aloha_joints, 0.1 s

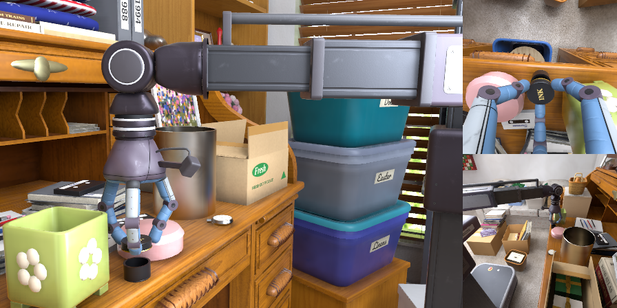R joints 63 120 120 0 -90 -37, 358 -606 60, 0 0 -100, 90 -44 0, 39, tips 0 -26 146, 25 14 146, -24 14 146. Torso joints 591. Camera 813 -225 277, -88 -44 -15, -45 89 1
[1.099, 0.120, 0.120, -0.003, -1.573, -0.642, 0.28, 0.000, -0.026, 0.146, 0.025, 0.014, 0.146, -0.024, 0.014, 0.146, 0.591]

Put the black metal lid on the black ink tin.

[1.099, 0.120, 0.120, -0.003, -1.573, -0.642, 0.17, 0.000, -0.014, 0.142, 0.010, 0.006, 0.140, -0.010, 0.006, 0.140, 0.574]
